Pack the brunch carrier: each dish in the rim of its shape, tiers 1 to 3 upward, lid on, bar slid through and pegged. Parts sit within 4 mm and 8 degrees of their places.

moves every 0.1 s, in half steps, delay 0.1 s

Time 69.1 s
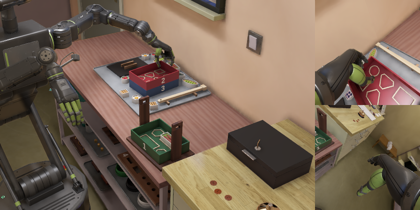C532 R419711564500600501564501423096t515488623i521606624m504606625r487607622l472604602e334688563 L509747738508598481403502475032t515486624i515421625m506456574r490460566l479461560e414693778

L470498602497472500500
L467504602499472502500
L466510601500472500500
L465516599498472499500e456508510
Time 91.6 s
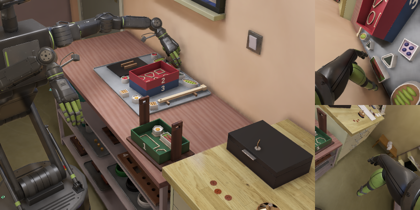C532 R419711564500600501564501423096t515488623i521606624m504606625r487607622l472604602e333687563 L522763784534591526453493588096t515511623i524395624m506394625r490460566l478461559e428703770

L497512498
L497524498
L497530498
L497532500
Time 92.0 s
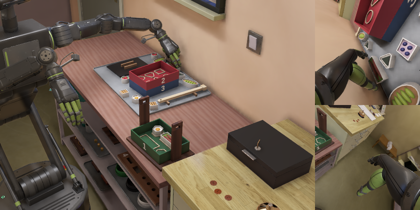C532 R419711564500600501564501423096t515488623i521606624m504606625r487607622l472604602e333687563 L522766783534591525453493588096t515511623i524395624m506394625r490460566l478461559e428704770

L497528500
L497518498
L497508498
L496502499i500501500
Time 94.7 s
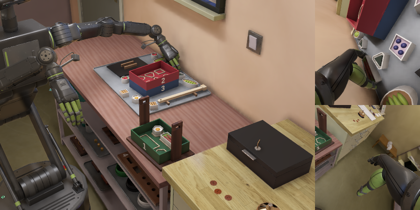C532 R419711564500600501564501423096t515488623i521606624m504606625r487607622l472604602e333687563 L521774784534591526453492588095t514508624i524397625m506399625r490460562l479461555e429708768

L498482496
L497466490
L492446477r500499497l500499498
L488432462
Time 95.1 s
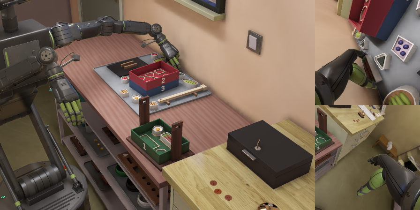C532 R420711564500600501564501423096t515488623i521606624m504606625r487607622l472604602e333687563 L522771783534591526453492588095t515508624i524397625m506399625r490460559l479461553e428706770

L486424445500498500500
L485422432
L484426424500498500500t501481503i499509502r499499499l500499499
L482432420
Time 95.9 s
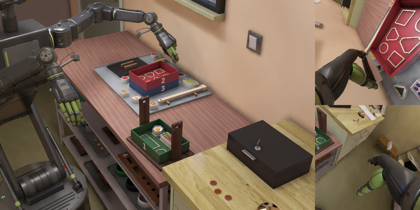C532 R419711564500600501564501423096t515488623i521606624m504606625r487607622l472604602e333687563 L516742753534590526451493587094t515508624i524397625m507398625r490458556l478458551e417691777

L478476397
L478478397498498499500
L478478397498498499500
L477478399
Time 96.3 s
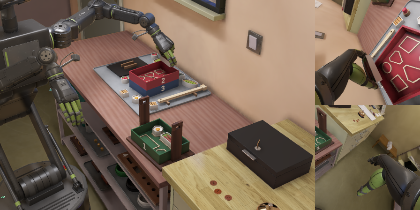C532 R419711564500600501564501423096t515488623i521606624m504606625r487607622l472604602e334687563 L512737730533591527449493586094t515508624i524397625m507398626r490457556l478458551e420686775

L477478399499496502500
L478478397
L478478397
L479478400498498499500
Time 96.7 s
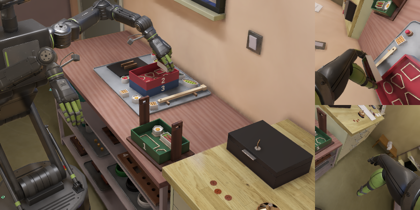C532 R419711564500600501564501423096t515488623i521606624m504606625r487607622l472604602e334687563 L508733708532591527448493585094t515508624i524397625m507398626r490457556l478458551e429685770

L479478400498496499500
L477478399
L477478399500498500500
L478478397
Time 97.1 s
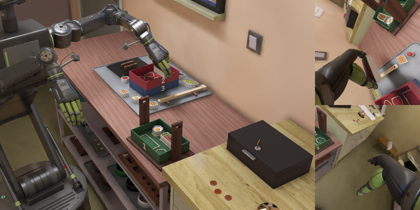C532 R419711564500600501564501423096t515488623i521606624m504606625r487607622l472604602e334687563 L504729685532591527446494584094t515507624i524397625m507398626r490457556l478458551e442689759

L478478397500498500500
L477478399
L477478399501498498500e549512405
L477478399501496498500e541510399
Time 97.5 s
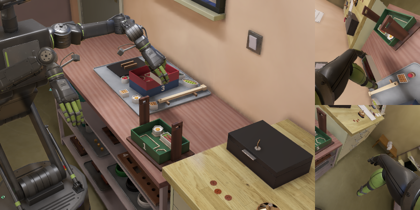C532 R420711564500600501564501423096t515488623i521606624m504606625r487607622l472604602e334687563 L500725662531591528445494583094t515507624i524397625m507398626r490457556l478458551e455695741

L475476398e534506399
L475480398500498500500
L477480399498498499500
L477488399498498499500
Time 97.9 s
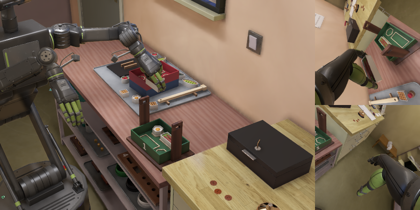C532 R419711564500600501564501423096t515488623i521606624m504606625r487607622l472604602e334688563 L495721639531591529443493582094t515507624i524397625m507398626r490457556l478458551e463696718

L479494400
L477502402500498500500
L479518410
L481538424498498499500
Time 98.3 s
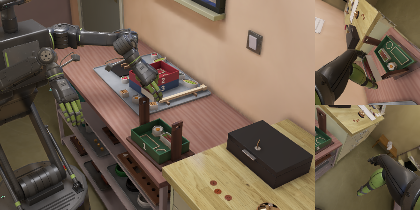C532 R419711564500600501564501423096t515488623i521606624m504606625r487607622l472604602e334687563 L491721617530591530441493581094t515507624i524397625m507398626r490457556l478458551e463696695

L486560445
L490578466
L495590484
L496594495e495538504
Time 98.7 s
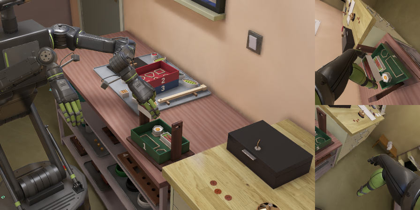C532 R419711564500600501564501423096t515488623i521606624m504606625r487607622l472604602e334687563 L488734604530591530441494580094t515507624i524397625m507398626r490457556l478458551e461702684

L497594500
L498580503
L496564502
L497540500
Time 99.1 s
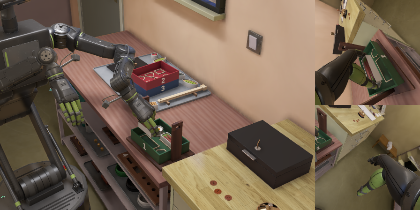C532 R419711564500600501564501423096t515488623i521606624m504606625r487607622l472604602e334687563 L488755603531591529441494580094t515507624i524397625m507398626r490457556l478458551e460710685

L497520500
L497506500
hold
L497496500
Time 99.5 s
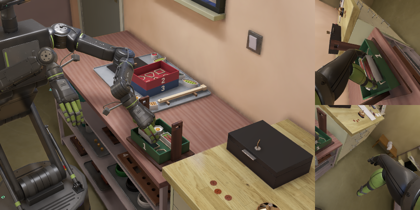C532 R419711564500600501564501423096t515488623i521606624m504606625r487607622l472604602e334687563 L488761603531591529441494581094t515507624i524397625m507398626r490457556l478458551e459713686

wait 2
Lt500482502i500508502m499508500
hold
L496496502
hold
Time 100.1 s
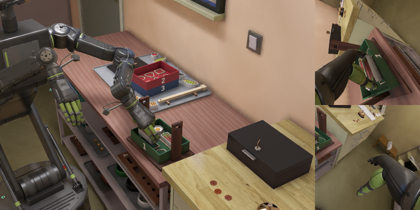C532 R419711564500600501564501423096t515488623i521606624m504606625r487607622l472604602e334687563 L488761603531591529441494580094t515507624i524397625m506399625r490457556l478458551e459713686

hold
L499496502
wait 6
L499502502
L498508503
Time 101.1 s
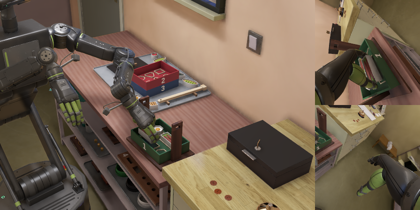C532 R419711564500600501564501423096t515488623i521606624m504606625r487607622l472604602e334687563 L488761604531591529441494580094t515507624i524397625m506399625r490457556l478458551e459713686

L498514503503500500500
L499518502
L497518500
L497516500
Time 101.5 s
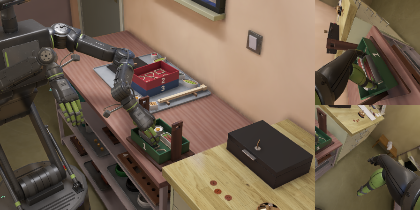C532 R419711564500600501564501423096t515488623i521606624m504606625r487607622l472604602e334687563 L489765604531590530441493580094t515507624i524397625m506399625r490457556l478458551e459715686

L497512500
L497508500
L497504500
L497502500
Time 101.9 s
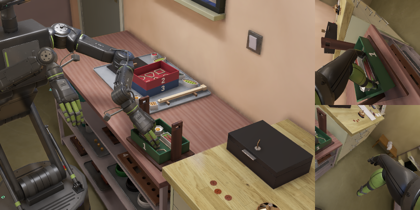C532 R419711564500600501564501423096t515488623i521606624m504606625r487607622l472604602e334687563 L489769604531590530441493580094t515507624i524397625m506399625r490457556l478458551e458716686

Lt499481503
hold
hold
L497498500t500491502i500504501m500504501
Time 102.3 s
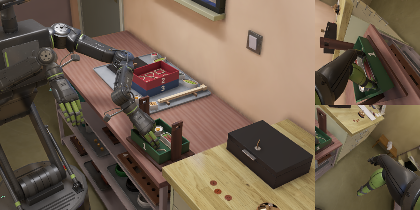C532 R419711564500600501564501423096t515488623i521606624m504606625r487607622l472604602e334687563 L488769604531590530441493580095t514508624i524397625m506399625r490457556l478458551e458717686

Lt501500500i500500501m500501500
Lt501502500i500498500m500498500
Lt501503499i500498500m500496500
Lt501504499i500498499m500495500r500501502l500501501
Lm500497500r500504504l501502505
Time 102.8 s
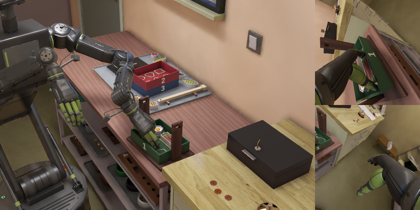C532 R419711564500600501564501423096t515488623i521606624m504606625r487607622l472604602e334687563 L488769604531590530441493580096t515511623i524393624m506396626r490457556l478458551e458717686

Lt501501500i500501500r500501505l500501503
Lr500501503l501502505
Li500501501r500499505l501501504
hold
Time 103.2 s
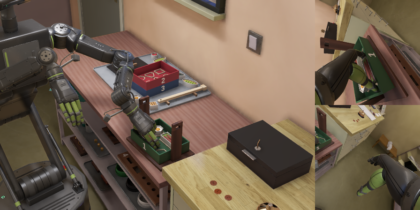C532 R419711564500600501564501423096t515488623i521606624m504606625r487607622l472604602e334687563 L488769604531590530441493581096t515514623i524394624m506394625r490459561l478460556e458717686

Lt500498501l501501502
Lr500500502l500500502
Lt500499500
Li500501501
Lr500501501
Li500502501
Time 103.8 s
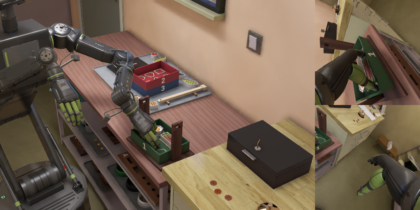C532 R419711564500600501564501423096t515488623i521606624m504606625r487607622l472604602e334687563 L488769604531590530441493580096t516512623i524393624m506394625r490459565l479461560e458717686

Li500503501
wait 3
L499492502
L499482502
L499462502
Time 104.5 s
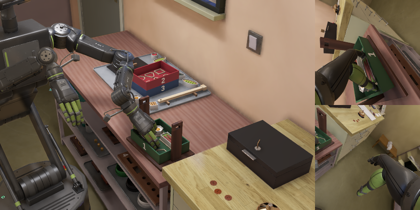C532 R419711564500600501564501423096t515488623i521606624m504606625r487607622l472604602e334687563 L488769604531590530441493580096t516512623i524394624m506394625r490460566l479461560e458717686

L497448500e507474500
L497454500i500499500
L497466500
L497482500
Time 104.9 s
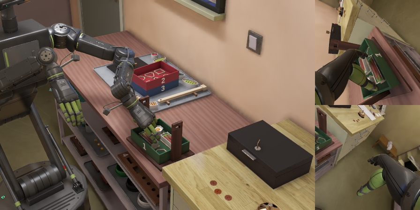C532 R419711564500600501564501423096t515488623i521606624m504606625r487607622l472604602e334687563 L489760604531590530441493581096t516512623i524395625m506394625r490460566l479461560e459712686

hold
L499498502
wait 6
L497496500
hold
hold
hold
hold
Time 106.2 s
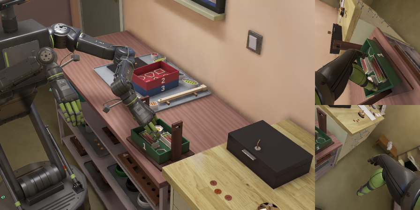C532 R419711564500600501564501423096t515488623i521606624m504606625r487607622l472604602e334687563 L489758604531590530441493580096t516512623i524395625m506394625r490460566l479461560e460712686

hold
Li498499499m499511500
Li495499499m498539491
Li493499499m499557468
Li494497498m501549452
Lm502525459
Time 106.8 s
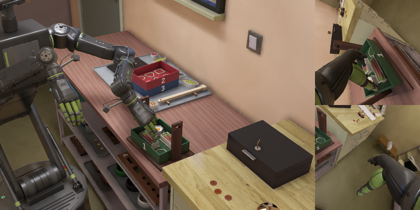C532 R419711564500600501564501423096t515488623i521606624m504606625r487607622l472604602e334687563 L489758604531590530441493580076t516512623i518398625m505443607r490460566l479461560e460712686

hold
Lm500501493
hold
hold
hold
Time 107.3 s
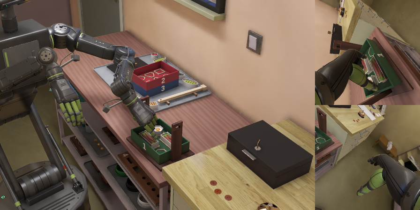C532 R419711564500600501564501423096t515488623i521606624m504606625r487607622l472604602e334687563 L489758604531590530441493580069t516512623i516398625m506457575r490460566l479461560e460712686

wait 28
L497486500t499483501i499511500
L497470500
L497446500t500484501i500511500
L497426500t500487500i500510499
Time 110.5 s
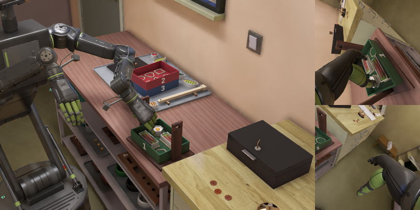C532 R419711564500600501564501423096t515488623i521606624m504606625r487607622l472604602e334687563 L489754604531590530441493580049t515497624i515409625m506457575r490460566l479461560e460711686

L497408500t500492500i500510500
L498398503t500494500i500506500
L499400509499502502500t500499500e506452499
L502412521496502502500t500495500i500505500m500500499r500500499l500500499
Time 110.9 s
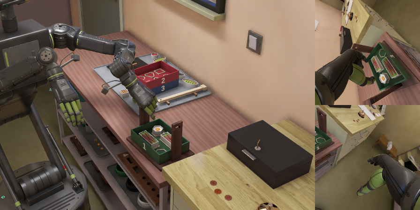C532 R419711564500600501564501423096t515488623i521606624m504606625r487607622l472604602e334687563 L489734604531590530441493581035t515488624i515418625m506457575r490460566l479461560e461703685

L505434544495502504500t500499500i500502500m500499500r500500501l501500500
L508456567492506504500t500496500i500506500m500500499r500500499l500500499
L510478589488508506500t500501500i500499500m500500501r500500501l501500500
L510496601487508508500
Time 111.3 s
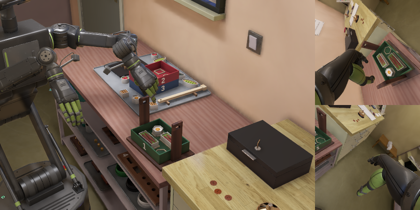C532 R419711564500600501564501423096t515488623i521606624m504606625r487607622l472604602e334687563 L490722615529593524444496583030t515485624i515422625m506456574r490460566l479461559e463697694

L506512604487508508500t500502500
L500522602489508509500
L495532598489508509500
L492538596489508509500m500500499
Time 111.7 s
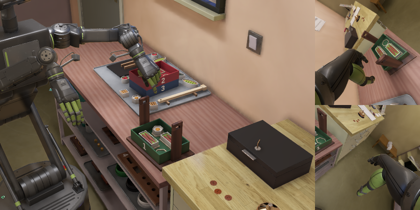C532 R420711564500600501564501423096t515488623i521606624m504606625r487607622l472604602e334687563 L492726638524596513449501586033t515486624i515420625m506457575r490460566l479461559e462699722

L486544594489508509500
L480548592489508509500
L476550591489508509500
L471548590489508509500e428448586
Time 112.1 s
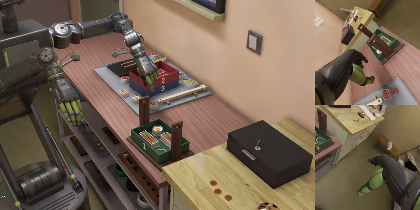C532 R419711564500600501564501423096t515488623i521606624m504606625r487607622l472604602e334687563 L488737658518598502455506589033t515486624i515420625m506457574r490460566l479461559e450694749

L468548588489508509500e426454575
L465548586489510509500
L462546586491510509500
L462548583491508509500
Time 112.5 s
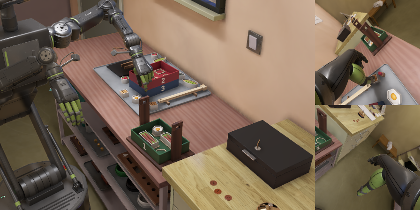C532 R419711564500600501564501423096t515488623i521606624m504606625r487607622l472604602e333687563 L480748678511599493460511591033t515486624i515420625m506457574r490460566l479461559e434683766

L466548574491506506500
L471548560494506505500
L478542541496506505500
L485534524498504503500
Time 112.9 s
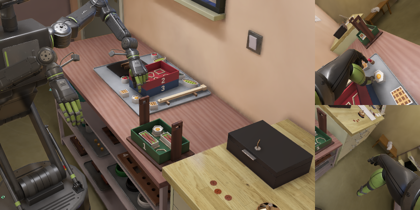C532 R419711564500600501564501423096t515488623i521606624m504606625r487607622l472604602e334687563 L473759693506599487463514592033t515487624i515420625m506457574r490460566l479461559e422680774

L492522511
L498510503
L498504499
hold
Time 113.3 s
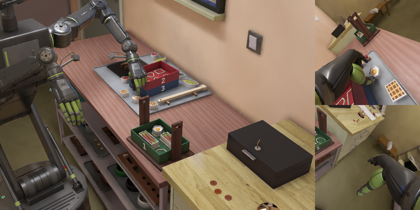C532 R419711564500600501564501423096t515488623i521606624m504606625r487607622l472604602e334687563 L472763695505599486464515592033t515487624i515420625m506457574r490460566l479461559e420684775

hold
hold
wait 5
L497504500
L497512500500502500500
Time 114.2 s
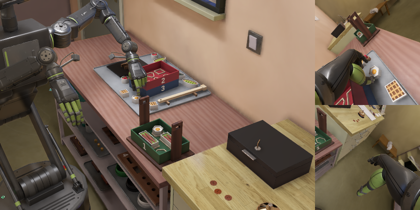C532 R419711564500600501564501423096t515488623i521606624m504606625r487607622l472604602e334687563 L472764695505599486464515592033t515486624i515420625m506457574r490460566l479461559e420684775

L498522499
L498530499
L498532499
L497528500
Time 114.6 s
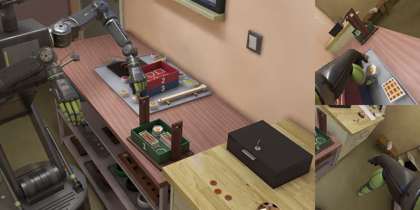C532 R419711564500600501564501423096t515488623i521606624m504606625r487607622l472604602e334687563 L472770695505599486465514592033t515487624i515420625m506457574r490460566l479461559e422686774

L497518500
L497508500
hold
hold
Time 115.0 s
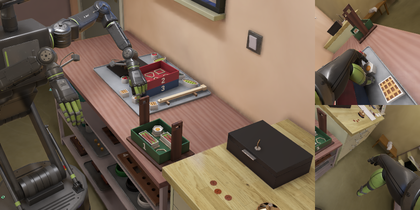C532 R419711564500600501564501423096t515488623i521606624m504606625r487607622l472604602e334687563 L472774695505599486465514592033t515487624i515420625m506457574r490460566l479461559e424688773

hold
L498498499t500495500i500505500
hold
Lt500495500i500505500
Lt500496500i500505500
Lt500496500i500505500
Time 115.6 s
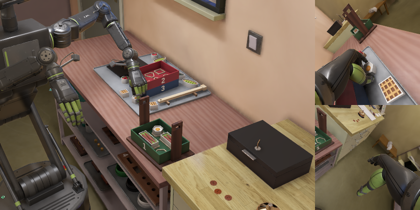C532 R419711564500600501564501423096t515488623i521606624m504606625r487607622l472604602e334687563 L472774695505599486465514592026t515482624i515425625m506457574r490460566l479461559e424688773

Li500505500
Li500503500r500500499
Lt501492498i501508498m500500498r500500497l500500498
Lt501486497i502514497m500500497
Lm500500497r500500497l500500497
Lt501485497i501514497m500500497r500500497
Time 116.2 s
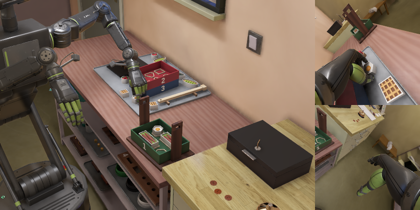C532 R419711564500600501564501423096t515488623i521606624m504606625r487607622l472604602e334687563 L472774695505599486465514592023t515480624i515427625m506457572r490460564l479461558e424688773

Lm500500497r500500497l501500498
Lm500500497r500500497l501499498
Lm500500497r500500497l500499498
hold
L497492498m500500497r500499497l500500498
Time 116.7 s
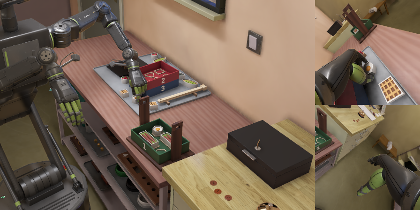C532 R419711564500600501564501423096t515488623i521606624m504606625r487607622l472604602e334687563 L472774695505599486465514592022t515480624i515428625m506457568r490460560l479460555e424688773

L499482494
L505468486498498499500m500500497l500499498
L512456469498494499500
L524450453500492500500m500499498r499499499l500499499
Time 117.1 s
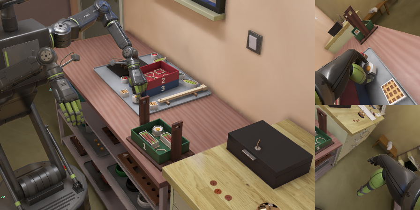C532 R419711564500600501564501423096t515488623i521606624m504606625r487607622l472604602e334687563 L473770694505599486464515592022t515480624i515428625m506457564r490459557l479460552e424686773

L535450434500490500500
L547456423500486500500e555496458
L551464416500484500500m500499500r500498499l500499499e557526455
L557468415498484499500
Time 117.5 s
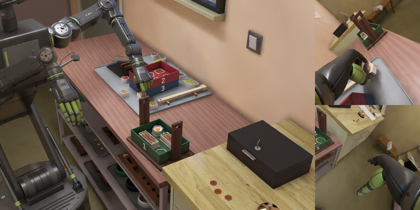C532 R419711564500600501564501423096t515488623i521606624m504606625r487607622l472604602e334687563 L481761680506599486458515589023t515480624i514428625m506456563r490458557l478459552e434682766

L557472415498484499500
L554474413498482499500
L553476410498482499500
L549476409500482497500
